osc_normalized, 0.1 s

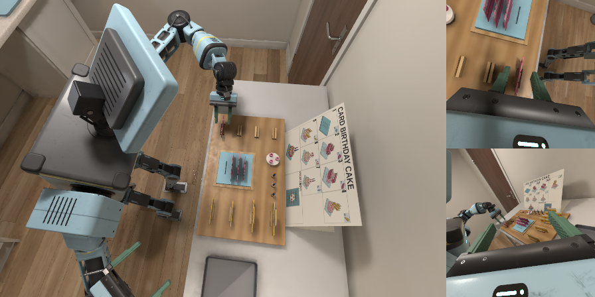R 311 -345 299, 64 77 -7, 74 -64 -22, 110. L 419 215 103, 0 -59 -81, -100 -1 0, 44. Base. Camera 501 -273 898, -7 41 -91, 99 12 -3

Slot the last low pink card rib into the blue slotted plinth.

[0.000, 0.000, 0.000, 0.000, 0.000, 0.000, -1.00, -0.008, -0.004, -0.050, 0.000, 0.000, 0.000, 0.75, 0.000, 0.000, 0.000]
